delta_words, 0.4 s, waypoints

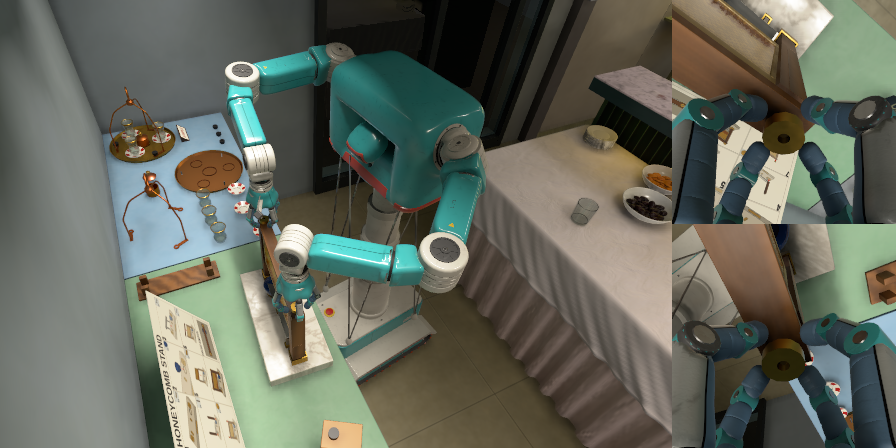R -163 871 862, -2 100 2, -72 -3 69, 33, tips 0 -23 123, 23 0 123, 0 23 123, -23 0 123. L -54 868 575, 0 100 0, 97 0 25, 34, tips 0 24 123, 24 0 123, 0 -24 123, -24 0 123. Base. Camera 1160, 3 71 70, 100 -4 0

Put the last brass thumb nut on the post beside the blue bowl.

R right 0 tipaway 1 ccw 48 tipright 1 open 1t500500500i501500500m500500500r499500501 L right 0 ccw 48 open 1t500500500i500500500m500500500r500500500 B500500500
